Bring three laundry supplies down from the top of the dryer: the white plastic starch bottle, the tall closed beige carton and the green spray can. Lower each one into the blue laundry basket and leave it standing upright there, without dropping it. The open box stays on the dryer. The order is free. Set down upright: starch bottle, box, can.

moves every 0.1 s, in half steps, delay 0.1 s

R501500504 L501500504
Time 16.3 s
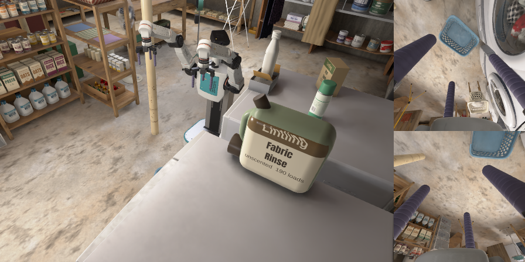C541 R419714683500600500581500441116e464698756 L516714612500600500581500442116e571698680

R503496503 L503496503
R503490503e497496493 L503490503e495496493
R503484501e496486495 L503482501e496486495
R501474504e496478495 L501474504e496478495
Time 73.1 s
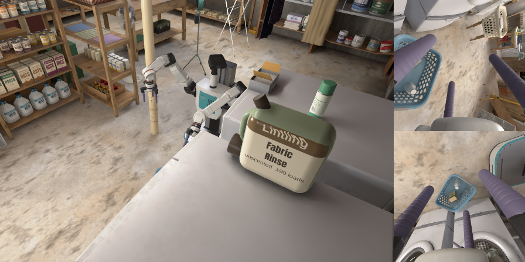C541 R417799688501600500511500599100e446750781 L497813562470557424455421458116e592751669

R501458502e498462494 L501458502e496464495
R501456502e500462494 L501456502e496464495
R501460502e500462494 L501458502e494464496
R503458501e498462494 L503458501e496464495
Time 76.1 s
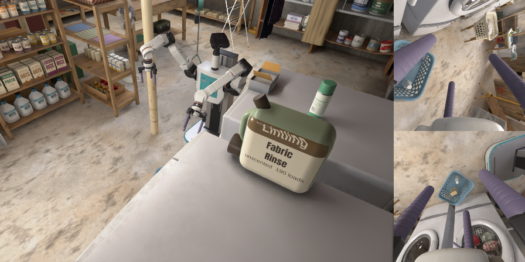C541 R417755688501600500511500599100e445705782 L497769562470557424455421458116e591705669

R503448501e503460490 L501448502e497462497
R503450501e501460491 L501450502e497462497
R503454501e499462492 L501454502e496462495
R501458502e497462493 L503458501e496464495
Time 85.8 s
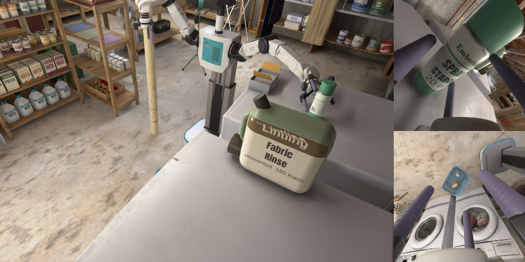C541 R417676688500600500511500599100e445626782 L646659492484500401451413508116e620653648

L499502492
L501498502
hold
L499494507500500500460
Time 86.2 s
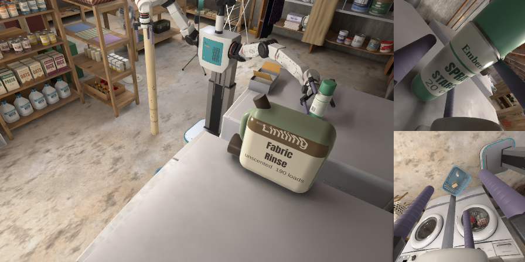C541 R417677688500600500511500599100e445626782 L646661489484500401451413508116e620658645

L498496505500500500460
L498498505500500500460
L498498505500500500460
L500496504500500500490
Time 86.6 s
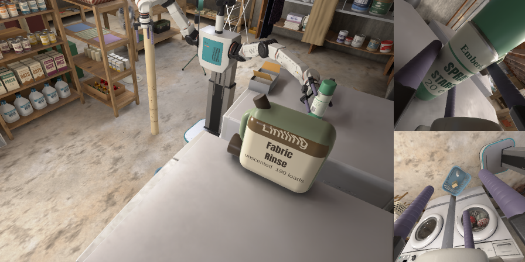C541 R417677688500600500511500599100e445626782 L646660489484500401451413508093e620658644

L500496504500500500490
L500496504500500500490
hold
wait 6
L500478517
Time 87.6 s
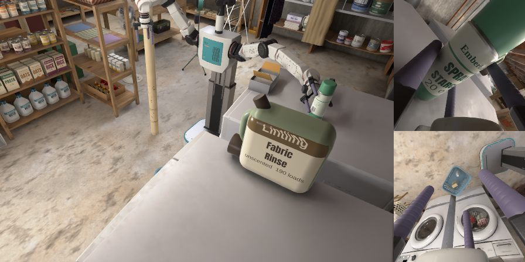C541 R417677688500600500511500599100e445626782 L646660489484500401451413508093e620659644

L499460529
L483440539497504499500
L467432546497508499500
L451430550500512500500
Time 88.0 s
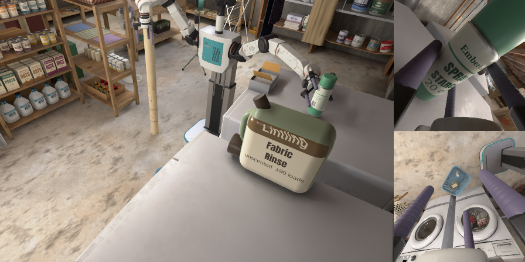C541 R418676687500600500511500599100e445626782 L645653494482500402451413509093e619651649

L436432549500516500500
L422440546499520498500
L412448544499522498500e481466527
L408452543500524500500
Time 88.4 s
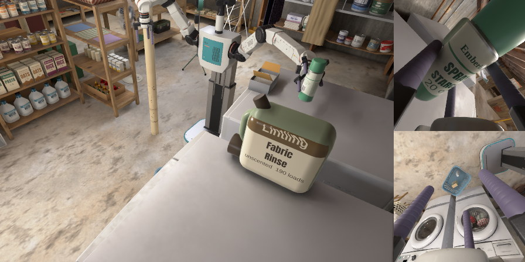C541 R417677688500600500511500599100e445626782 L630640504470500405452413515093e614639657

L406452544500524500500
L402454546499524498500
L400454546499526498500
L400458546500526500500
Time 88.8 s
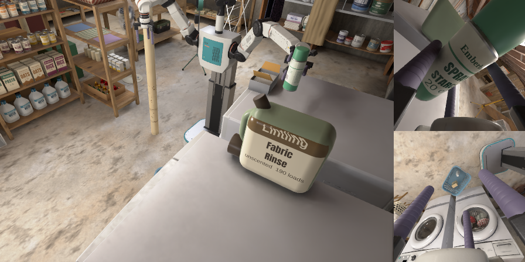C541 R417676688500600500511500599100e445626782 L609631513454500411456413523093e609632663

L401464548498526501500
L400472551498526501500e484486515
L399482553500526500500e484486515
L399490555500526500500e482488514
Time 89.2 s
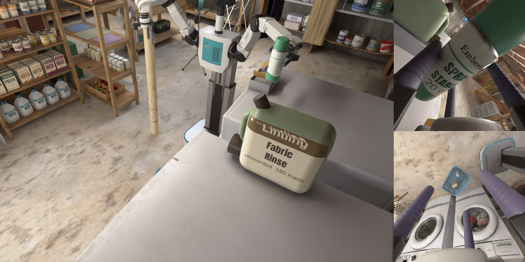C541 R417677688500600500511500599100e445626782 L587625523438500421461413531093e605627669

L399500555499526498500e481490512
L399508555499526498500
L402516556500524500500
L405526558500524500500
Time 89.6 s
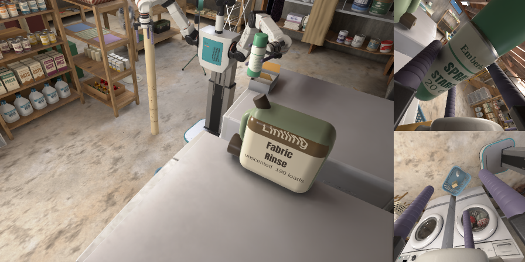C541 R417677688500600500511500599100e445626782 L566626534425500434467413538093e601623674

L408530556500524500500
L408530556500524500500
L411532557500522500500
L409532558498522501500
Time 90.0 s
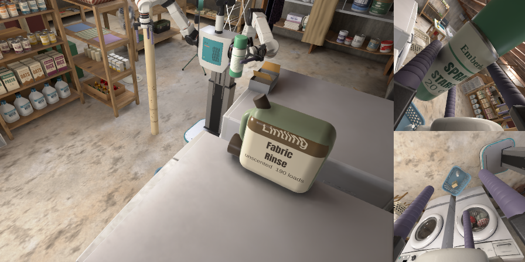C541 R417677688500600500511500599100e445626782 L546634545415500448474413542093e597621677

L415530556498522501500e491506493
L449518535500514500500e496506489
L484502513e496506489
L501496504
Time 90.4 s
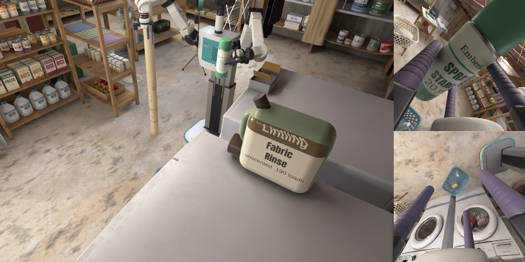C541 R417677688501600500511500599100e445626782 L531640554409500458479413545093e596621678

hold
hold
hold
R499500507
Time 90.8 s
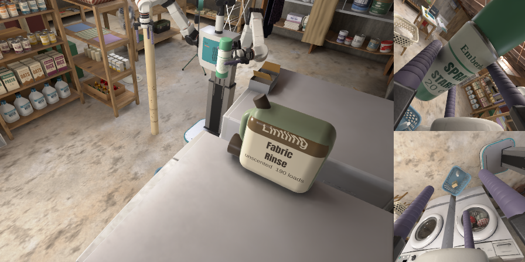C541 R417676688500600500511500599100e445626782 L532640553409500458479413545093e596621678

R497500508
R499498507
hold
hold
hold
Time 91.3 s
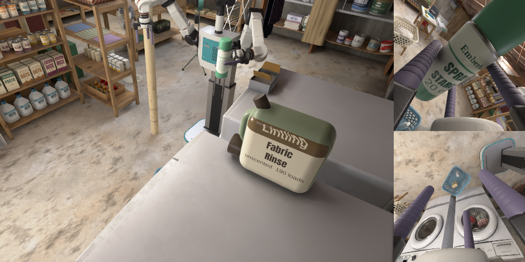C541 R417677688500600500511500599100e445626783 L532640553409500458479413545093e596621677

R506494498500492500500 L462510528497510499500
R512488491500482500500 L424526552497518499500
R517482484500476500500 L410536560500520500500
R520480481500470500500 L415536562500520500500
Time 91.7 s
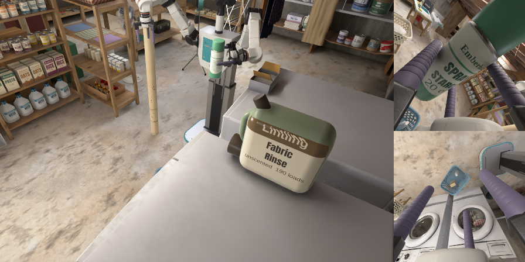C541 R419675686500600500502500600100e446626781 L521644560406500466483414547093e594621678

R524476480498466501500 L422538563500518500500
R528474478498464501500 L428540568500516500500
R530472477500464500500 L434542572500512500500
R528474478500466500500 L438546572500510500500
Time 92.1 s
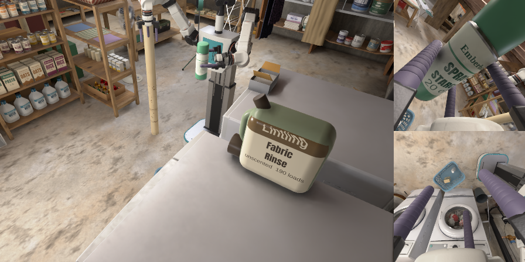C541 R424670681500600500475500597100e448625776 L504654573402500478489413549093e590621678

R525476477500466500500 L441548573498508501500
R525476477500464500500 L445550574498506501500
R525476477500464500500 L451552576
R527474476498464501500 L453552577
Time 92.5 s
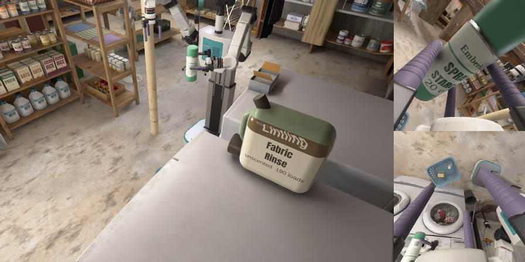C541 R430665675500600501450500587100e452625769 L491666589402499483492414550093e586620681

R527474476498466501500 L456552578
R528476478500466500500 L456554578499502498500
R529476475500464500500 L455554576
R530478468500466500500 L455554576
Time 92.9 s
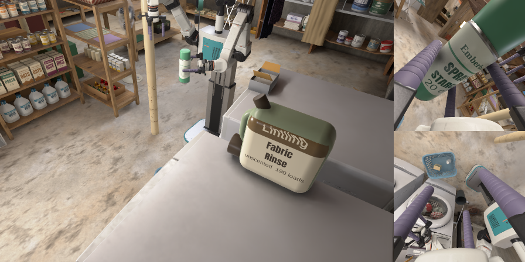C541 R436659669500600501428500570100e456625761 L481679605401500483492414550093e581618685

R544484454500468500500 L455554576
R560492439498472501500 L455556576500502500500
R569502431498482501500 L457556575
R573512430 L459552575
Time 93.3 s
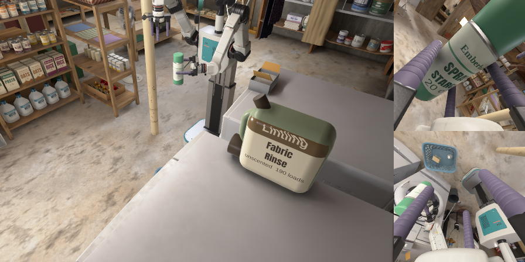C541 R446656657500600500414500552100e464628749 L470692621401500483492414550093e574619687

R568518432500498500500 L464546566
R562520439 L467540558
R553534449 L474530547
R543552461 L482520535
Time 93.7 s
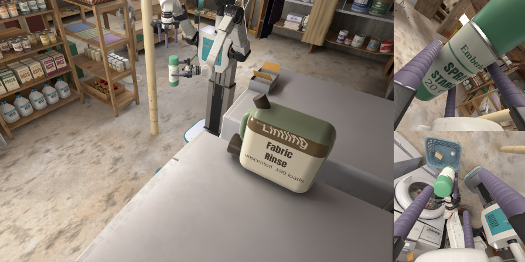C541 R461661641500600501413499550100e474637731 L462703635401500484492413549093e564622688

R528552478497500499500 L490508523500502500500
R516540491 L496500512
R508522499
hold
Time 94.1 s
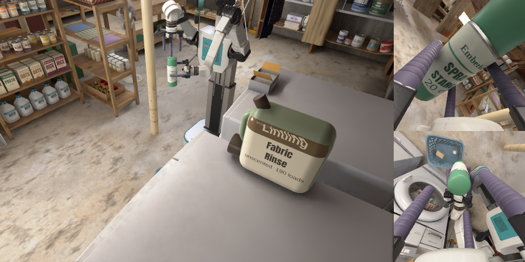C541 R466671636500600500413500550100e474640729 L460705638401500484492413549093e561623689

R501500504
hold
hold
hold
hold
